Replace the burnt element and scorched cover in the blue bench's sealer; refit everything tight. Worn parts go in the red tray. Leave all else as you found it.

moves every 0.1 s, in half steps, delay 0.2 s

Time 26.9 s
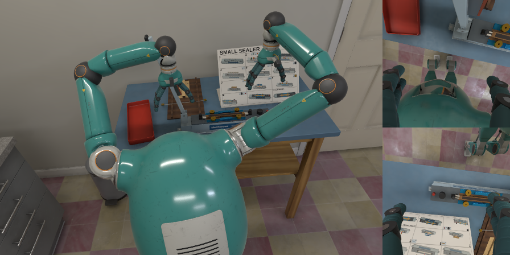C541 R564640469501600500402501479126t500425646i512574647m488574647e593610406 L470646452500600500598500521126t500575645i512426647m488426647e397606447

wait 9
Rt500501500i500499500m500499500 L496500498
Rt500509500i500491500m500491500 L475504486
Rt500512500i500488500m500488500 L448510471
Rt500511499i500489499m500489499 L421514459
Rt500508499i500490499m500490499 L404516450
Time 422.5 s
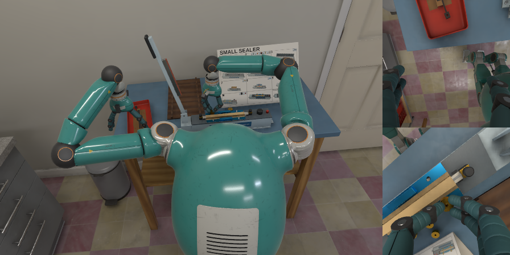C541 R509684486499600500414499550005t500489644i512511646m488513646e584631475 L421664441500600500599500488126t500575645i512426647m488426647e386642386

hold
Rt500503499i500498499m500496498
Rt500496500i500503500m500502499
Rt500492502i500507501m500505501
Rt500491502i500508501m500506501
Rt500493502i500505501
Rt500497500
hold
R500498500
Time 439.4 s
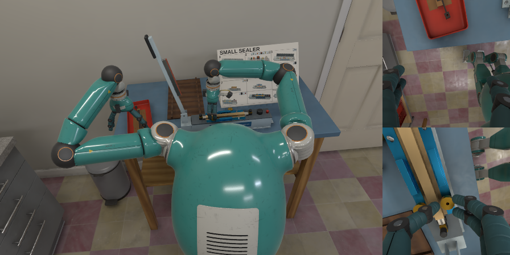C541 R510683474500600500492500400019t500481646i512517647m488517646e584638478 L421664441500600500599500488126t500575645i512426647m488426647e386641386

R500500498500380502500
R500498500500380502500e498514504
R500506500500390502500t500501500i500499500
R498508500500430502500t500505499i500497499m500498500
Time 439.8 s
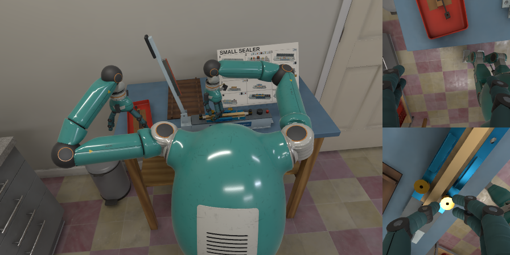C541 R509683474500600500573500431019t500481646i512517647m488517646e583639478 L421664441500600500599500488126t500575645i512426647m488426647e386642386

R500514498t500504500i500496500
R500508500t500502500i500496500m500496500
R500506500t500502499i500499500m500499500
Rt500506498i500497499m500497499
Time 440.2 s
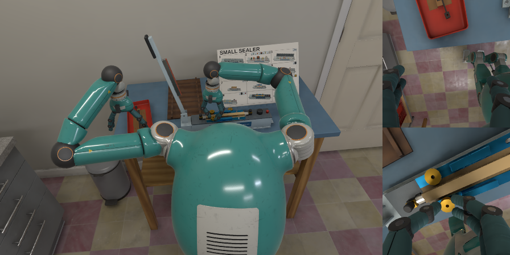C541 R509684474500600499594500467015t500483646i512515646m488516646e582643479 L421664441500600500599500488126t500575645i512426647m488426647e386641385

R500506500500508500500t500507497i500497498m500496498
R502506500500550498500t500508497i500495498m500494498e504486498
R502504500500596498500t500509497i500494498
R502504500500616498500
R502504500498622498500e504476494
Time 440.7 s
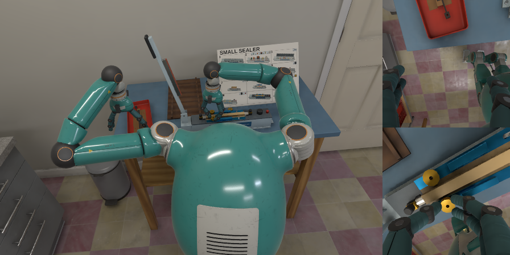C541 R509685474500600500589500454014t500484645i512515646m488516646e583642479 L421664441500600500599500488126t500575645i512426647m488426647e386641385

R502504500498624498500
R502504500500622498500
R500504500500622498500
R500504500498622498500e503474492
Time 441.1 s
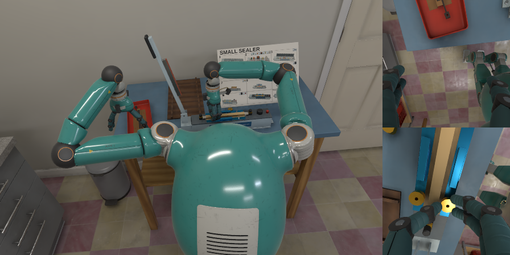C541 R510685474500600500522500402013t500485645i512515646m488516646e584637477 L421664441500600500599500488126t500575645i512426647m488426647e386642386

R500504500498622500500
R500504500500622500500
R500504500500622498500e503472490
R498504500498622498500t500505498i500495498
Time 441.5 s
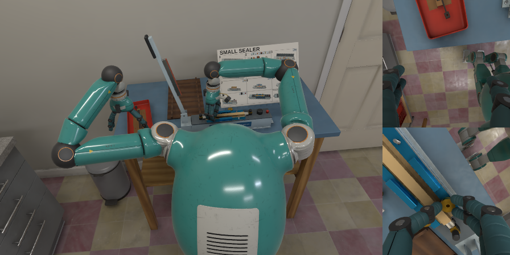C541 R510685474500600500438500421013t500485645i512515646m488516646e585632476 L421664441500600500599500488126t500575645i512426647m488426647e386642386

R498502500498624500500t500505499i500496499m500495499e501470488
R498502500500624500500
R498504502500622498500e499464484
R498504502498622498500
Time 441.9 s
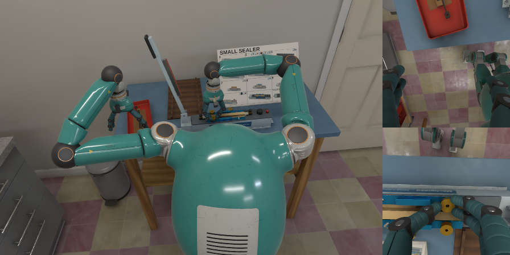C541 R510685474500600500400500499013t500484645i512515646m488515646e585626473 L421664441500600500599500488126t500575645i512426647m488426647e386642386

R500502502500622500500
R500504502500624500500e499466482
R500504502498624500500
R500502502498622498500
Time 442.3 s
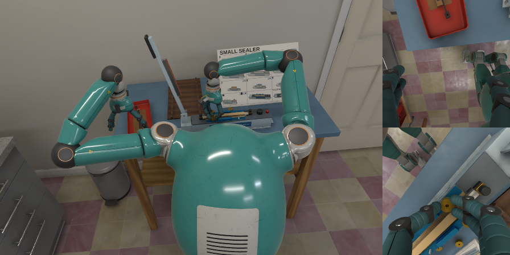C541 R510685473501600499428501569014t500484646i512514646m488515646e585619470 L421664441500600500599500488126t500575645i512426647m488426647e386642386

R500502502498622498500e491464479
R500504502500624498500
R500502502500624498500
R500502502500614500500e488464475
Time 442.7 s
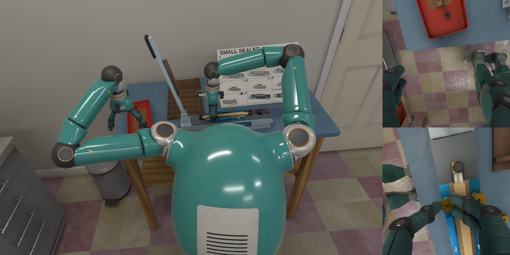C541 R510685473500600499519501598013t500484646i512514646m488515646e583612466 L421664441500600500599500488126t500575645i512426647m488426647e386642386

R500502502500572500500
hold
hold
R502502502500502500500
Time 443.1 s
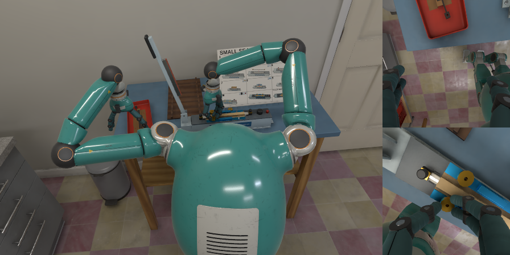C541 R510685474500600500581500559013t500484646i512514646m488515646e581605462 L421664441500600500599500488126t500575645i512426647m488426647e386641386

hold
Rt500505498i500498499m500498499
R502496500t500502500i500499500m500499500
R502490500500492500500t500499500i500501500m500501500e509514509
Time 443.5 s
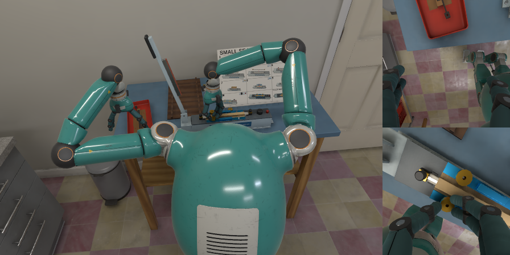C541 R510685474500600500582500557013t500484646i512514646m488515646e581605461 L421664441500600500599500488126t500575645i512426647m488426647e386641386

R502492500500450500500t500498500i500503500m500502500e518550535
R502498502500406500500t500494500i500505500m500505500e517562541
R502500502500386500500m500503500
R500500498502382502500m500502500
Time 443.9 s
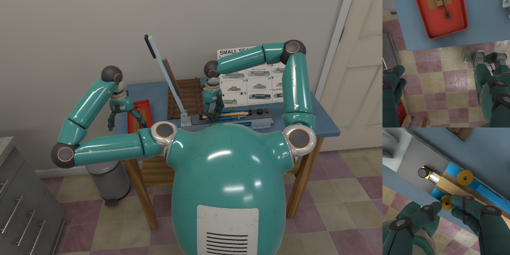C541 R510684473500600500573500569014t500484646i512515646m488516646e583610465 L421664441500600500599500488126t500575645i512426647m488426647e386642386

R500500498502380502500t500499499i500502500e505532518
R502500500500380500500t500501499i500501500
R500500502500380500500t500505499i500498500m500498500e501532516
R500502502500380502500t500503500
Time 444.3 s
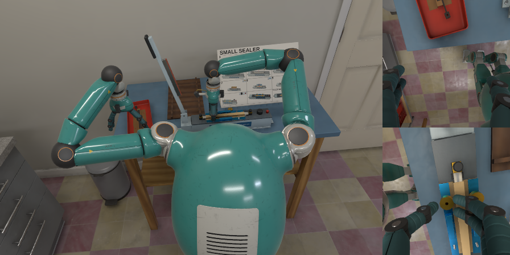C541 R510683473500600500494500600023t500479646i512519646m488519646e585619470 L421664441500600500599500488126t500575645i512426647m488426647e386642386

R502500500502382502500t500502500e503528512
R502500500502382502500
R500500500500380502500t500503499i500498499m500498499e497526510
R500502502500380500500t500500501i500500501m500500501
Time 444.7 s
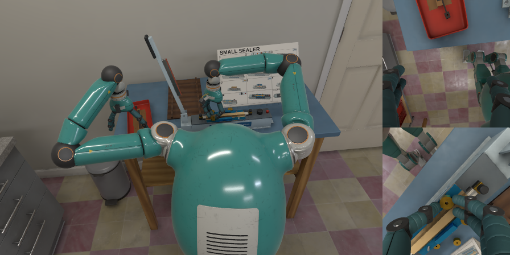C541 R510683474500600500419500559018t500482645i512517646m488517646e586626473 L421664441500600500599500488126t500575645i512426647m488426647e386642386

R500502502502380500500t500499501i500500501m500500501
R498500502502380502500e493524509
R498500500500380502500
R498500500500382500500
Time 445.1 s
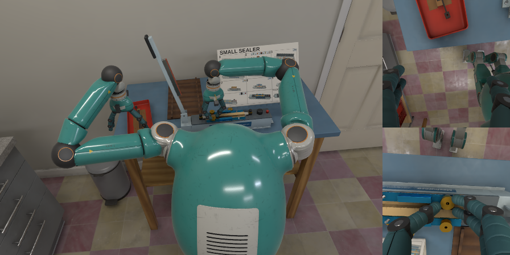C541 R510683474500600500403500474017t500483646i512517647m488517647e585633476 L421664441500600500599500488126t500575645i512426647m488426647e386642386

R498502502500382502500e492522507
R498500502500380502500
R500500500502380502500e494516504
R498500498502380502500e498498500
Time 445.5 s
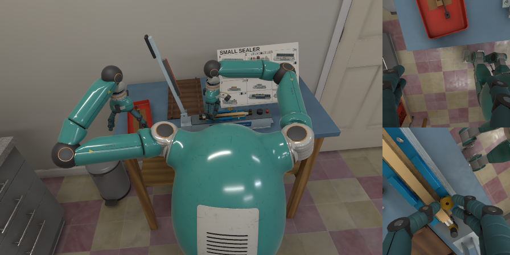C541 R510683474500600500450500413017t500482646i512517647m488517647e584638478 L421664441500600500599500488126t500575645i512426647m488426647e386642386

R498500498502380502500e496494498
R498500500500380502500e498500500
R500502500500382500500e502498500
R500498500502388502500t500502499i500498499m500498499
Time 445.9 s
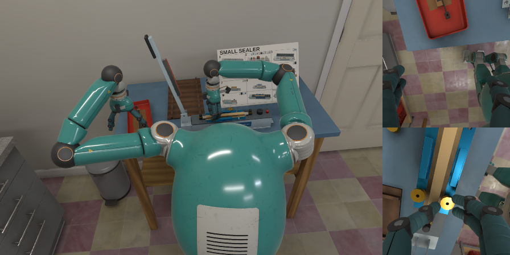C541 R509683474500600500546500411017t500482646i512517647m488517647e583639478 L421664441500600500599500488126t500575645i512426647m488426647e386642386

R500510498500430502500t500501500i500499500e498512502
R500514500500476500500t500504500i500496500m500496500e498510502
Rt500503499i500498499m500498499e502500500
R500506500500508500500t500506498i500496498m500496499
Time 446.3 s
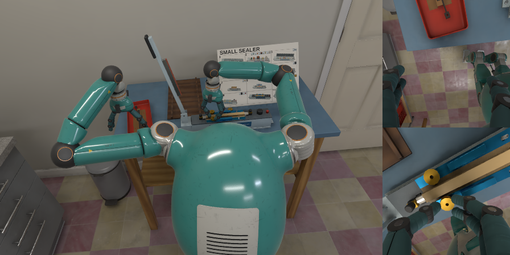C541 R509684474500600500593500463016t500483645i512516647m488516647e583640478 L421664441500600500599500488126t500575645i512426647m488426647e386641386

R500506502500550500500i500496498
R502504502498594498500t500505498
R502504502498618498500e508476493
R500504500500622498500
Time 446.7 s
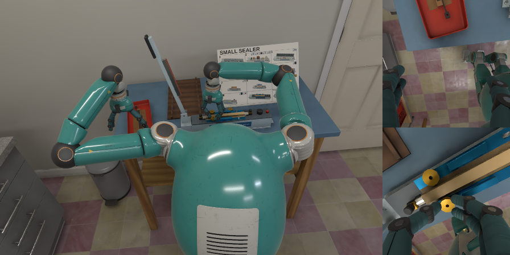C541 R509685474500600500589500454015t500484645i512516646m488516646e583640478 L421664441500600500599500488126t500575645i512426647m488426647e386642386

R500504500500622498500
R502504500498624498500e507474491
R502504500498624498500
R500504500500622498500
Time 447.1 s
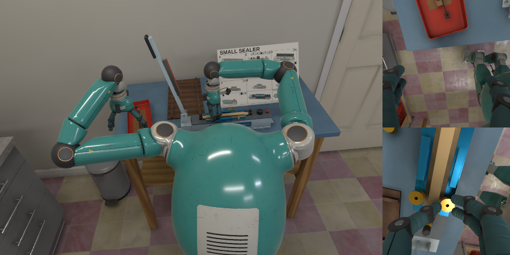C541 R509685474500600500533500406014t500484645i512516646m488516647e584635477 L421664441500600500599500488126t500575645i512426647m488426647e386641386

R500504500500622498500
R500504500498622498500e503468488
R500504500498622500500
R500504500500622500500
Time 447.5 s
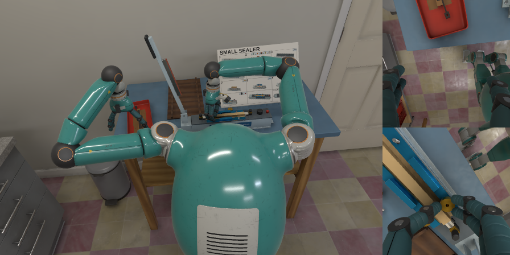C541 R510685474500600500438500421014t500484645i512516646m488516647e585629475 L421664441500600500599500488126t500575645i512426647m488426647e386642386

R500504498498622498500e499470486
R500502498498622498500
R498502500498622498500
R498502500500624498500e495466482
